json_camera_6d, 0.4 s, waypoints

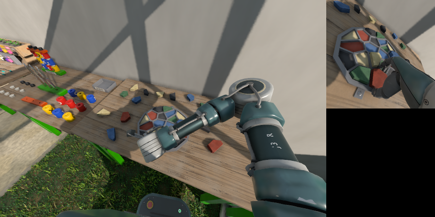R -2 174 547, 0 67 74, 44 -67 60, 62, tips 15 7 124, 24 85 125, 6 84 125, -10 41 62, -22 39 56. Base. Camera 552, 0 -67 -74
{"arm": {"position": [-0.002, 0.174, 0.547], "rotation": [-0.896, -0.326, 0.300, 0.443, -0.665, 0.601], "gripper": 0.062, "thumb": [0.015, 0.007, 0.124], "index": [0.024, 0.085, 0.125], "middle": [0.006, 0.084, 0.125], "ring": [-0.010, 0.041, 0.062], "little": [-0.022, 0.039, 0.056]}, "base": [0.000, 0.000, 0.000]}

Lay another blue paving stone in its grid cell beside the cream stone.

{"arm": {"position": [0.000, 0.156, 0.531], "rotation": [-0.896, -0.326, 0.300, 0.443, -0.665, 0.601], "gripper": 0.062, "thumb": [0.015, 0.008, 0.124], "index": [0.024, 0.085, 0.125], "middle": [0.006, 0.085, 0.126], "ring": [-0.010, 0.041, 0.064], "little": [-0.022, 0.039, 0.058]}, "base": [0.000, 0.000, 0.000]}
